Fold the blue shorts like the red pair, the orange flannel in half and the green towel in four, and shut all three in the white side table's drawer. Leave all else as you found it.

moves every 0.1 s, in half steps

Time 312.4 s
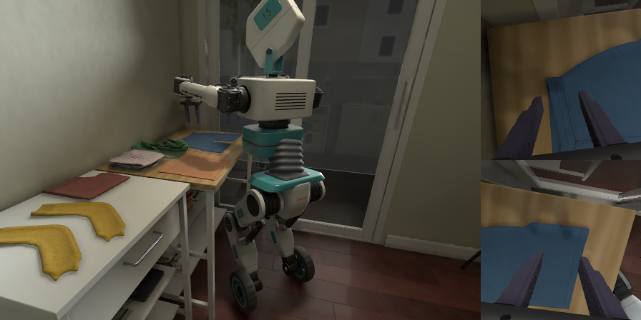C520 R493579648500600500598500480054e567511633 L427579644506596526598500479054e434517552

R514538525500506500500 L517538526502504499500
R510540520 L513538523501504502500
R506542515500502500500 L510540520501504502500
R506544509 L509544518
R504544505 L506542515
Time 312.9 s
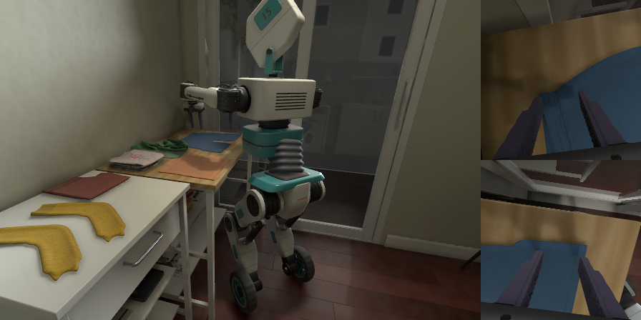C520 R496591653500600499597500477054e569517634 L431591650507596526597500476054e440524558

R505540502 L504536509
R503528501 L502526506
R500518500 L501516502
R500508500 L501506502
hold
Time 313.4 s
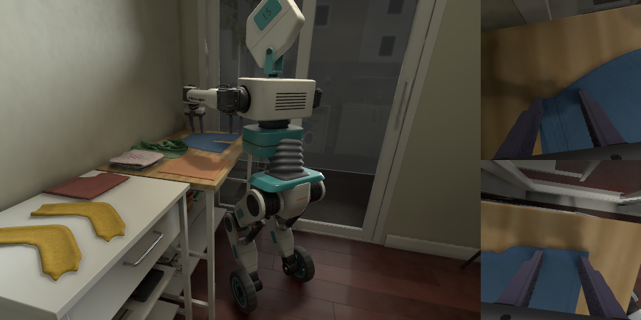C520 R497598653500600500597500477054e569521635 L432597651506596527597500476054e442527560

hold
L502500499
hold
hold
hold
R500502500 L500504500
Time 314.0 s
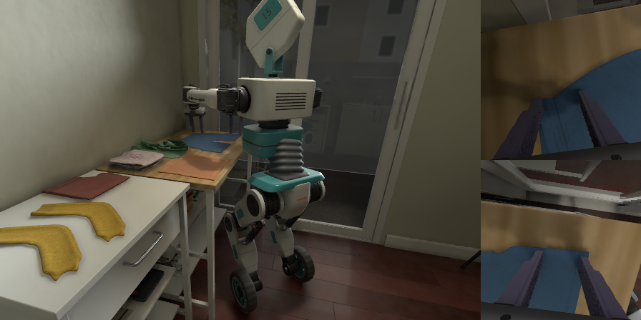C520 R497598653500600500597500477054e569520635 L432597651506596527597500476054e442527559

R500504500 L501506502
L501508502
R500502500 L501506502
R500502500 L501506502
R500504500 L501506502
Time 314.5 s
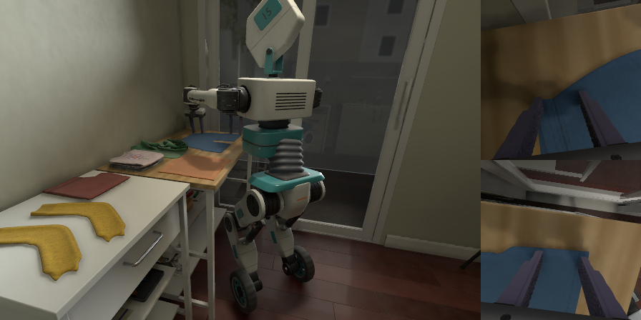C520 R497598653500600500597500477054e569521635 L432598652506596527597500476054e442528560

R500504500 L499508503
L499508503
R500504500 L501506502
R500506500 L501508502
R500506500
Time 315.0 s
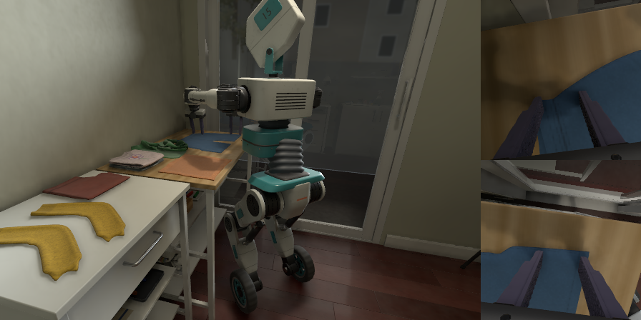C520 R497599653500600500597500477054e569521635 L432600652506596527597500476054e443529561

R500506500
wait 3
R498504501
R498506501
R500508500
hold
R500508500500502500500
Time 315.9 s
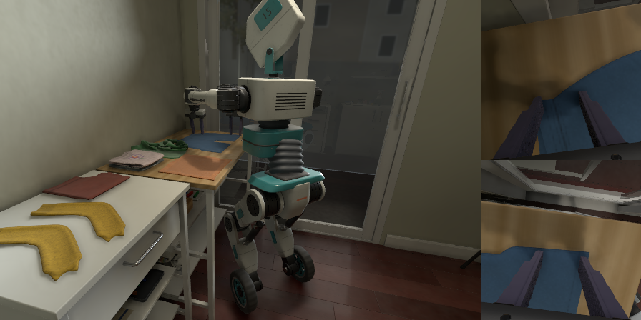C520 R497600653500600500597500477054e569522635 L432600652506596527597501476054e443529561

hold
R500506500500500500500
hold
R500508500500500500494
hold
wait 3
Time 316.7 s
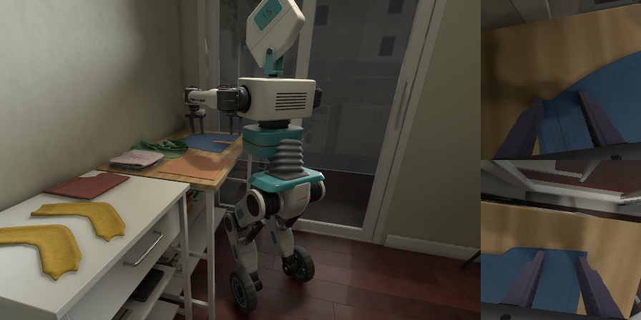C520 R497600653500600500597500476048e569522635 L432600652506596527597501476054e443529561

hold
R498508501500500500492
R496508501
R494508502500500500494
R494508502
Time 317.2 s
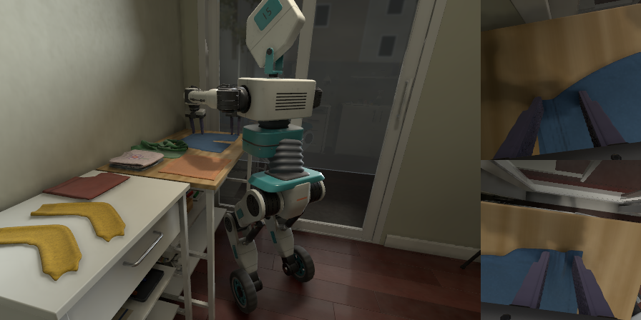C520 R496600653500600500597500476035e568522634 L432600652506596527597501476054e443529561

R494508502500500500492
R494508502
R494508502500500500493
R493508503
R494508502500500500493
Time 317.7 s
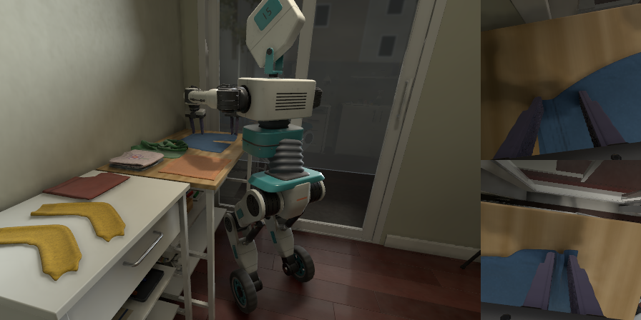C520 R494600653500600500597500476013e566522634 L432600652506596527597501476054e443529561

R494508502
R494508502500500500495 L500510500
R493508503
R493508503 L500508500
R493508503
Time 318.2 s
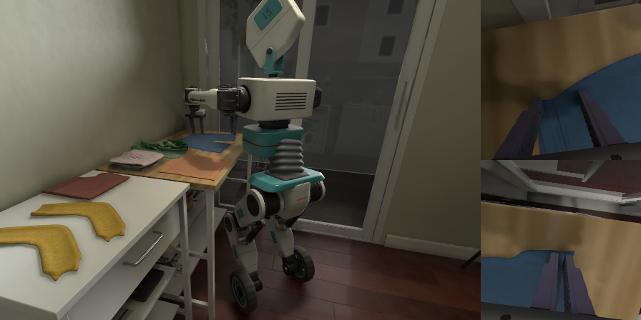C520 R493600654500600500597500476009e564523633 L432600652506596527597501476054e443529561

R494508502
R494506502 L500510500
R494506502
hold
hold
R498508501
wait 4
L500508500499500498493
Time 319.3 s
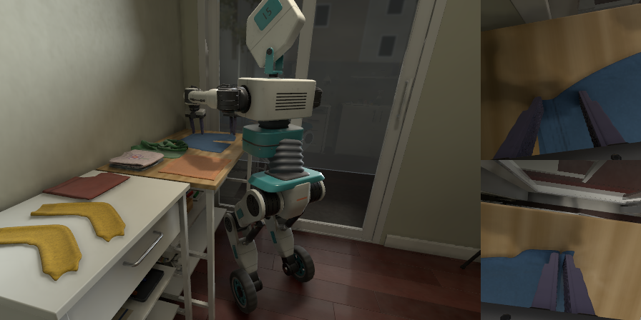C520 R492600654500600500597500476009e563523632 L432600652506596527597501476054e443529561

hold
L501510502
hold
hold
hold
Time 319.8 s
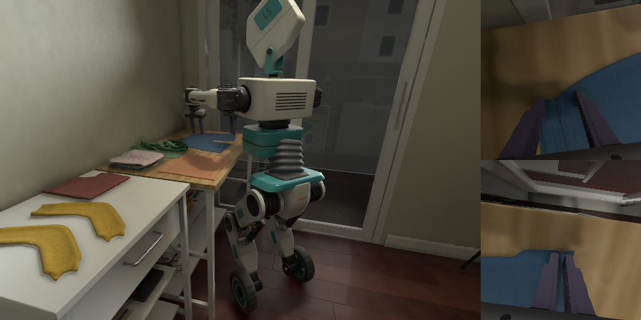C520 R492600654500600500597500476009e563523632 L432600652506596527597500476047e444529561

L502510499500500500494
L504510499
L504510499499500498492
L506510498
L506510498497500499493
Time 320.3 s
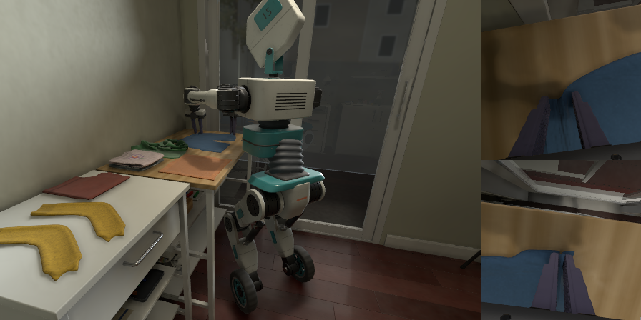C520 R492600654500600500597500476009e563523632 L433599652506596527597500476027e443529560

L506510498
L506510498499500498493
L506510498
L506510498500500500493
L506510498
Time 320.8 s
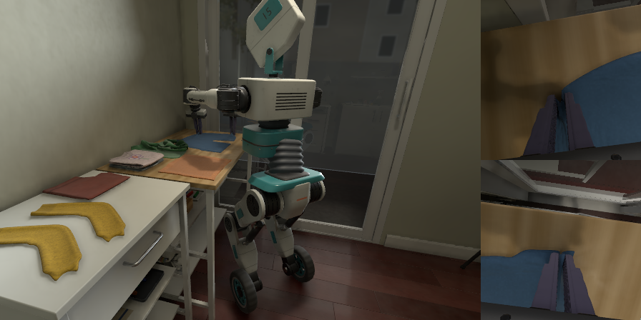C520 R492600654500600500597500476009e563523632 L434599652506596528597501476013e442529560

L506510498497500499495
L507510497
L507510497499500498495
L506510498499500498495
L506510498
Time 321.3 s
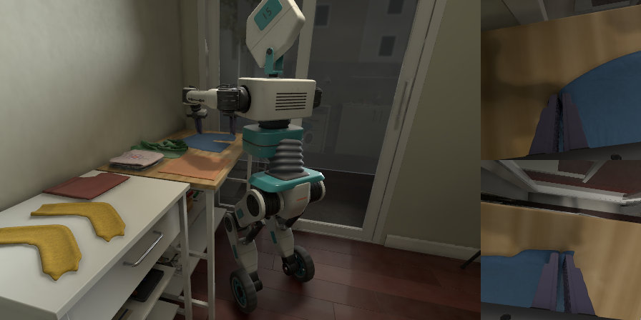C520 R492600654500600500597500476009e563523632 L435599652506596528597500477006e441529559

L508510499
hold
L504510499
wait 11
R498502501 L501506497
R498496501 L501500497
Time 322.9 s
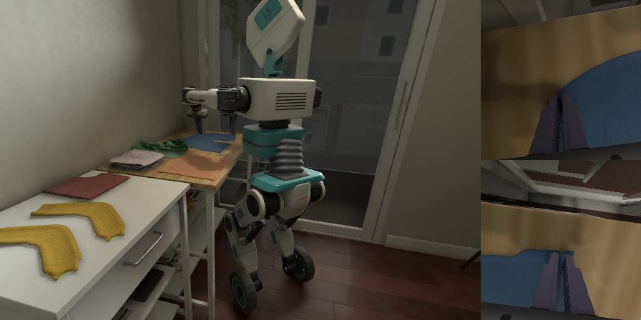C520 R492600654500600500597500476009e563523632 L436599651506596527597500476006e441529559

R499482498499500503500 L501492497
R499466496 L501482497502500499500
R497452493 L498470494506500498500
R496446484 L496464491506500498500
R496444478 L497462486506500498500
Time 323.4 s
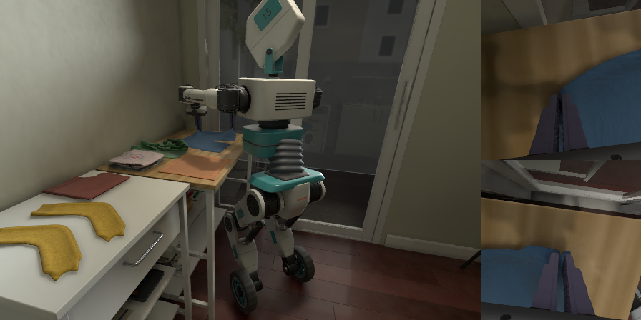C520 R491590652499600500597501476009e564518633 L435594650508595530597500477006e437526555

R493444472 L495462483506502498500
R491446465 L494464479506500498500
R488448459 L492466475506500498500
R488452453 L493468471506500500500
R487454449 L491472467506500498500e471484458
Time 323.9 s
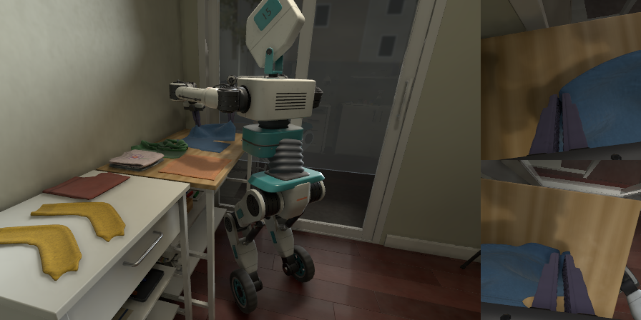C520 R488576642499600500597501476009e563510631 L434584644509593535597500476006e428522545

R487458445 L491474465506500498500
R485462441 L490474463506500498500
R483466436 L490478459506500498500
R483472434 L489480457504500499500
R481476430 L489484457504500499500
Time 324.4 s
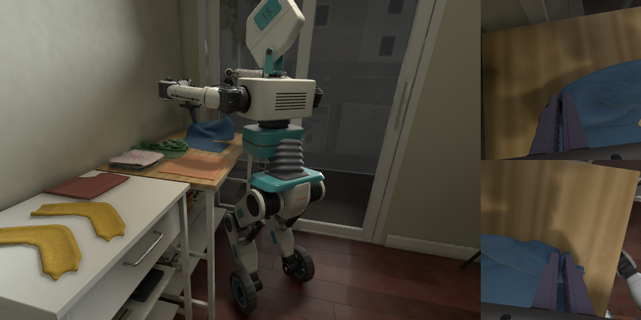C520 R484566626499600500597501476009e559504627 L431577633510591540597500476006e421520531

R481478430 L489486455506500498500
R480484428 L488490453506502498500
R480490426 L488492453506502498500
R481496424 L488496453506500498500
R481500424 L487500451506500498500
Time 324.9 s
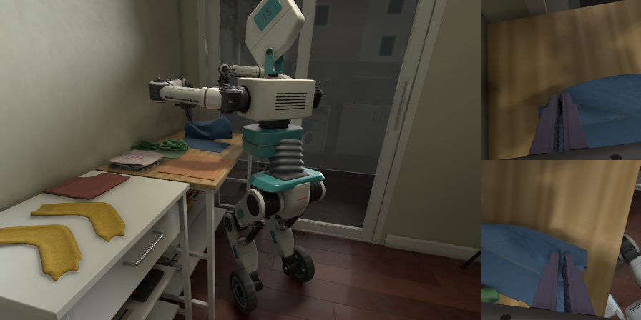C520 R479562608499600500597501476009e552500621 L428575622512589545597500476006e416521515

R480504426e469488469 L488502453506500498500
R480508426e468490468 L488506453504500499500e493502445
R480514428e467500470 L489510455504500499500e497502443
R482520432 L488512458506500498500
R484520444 L490514463504500499500
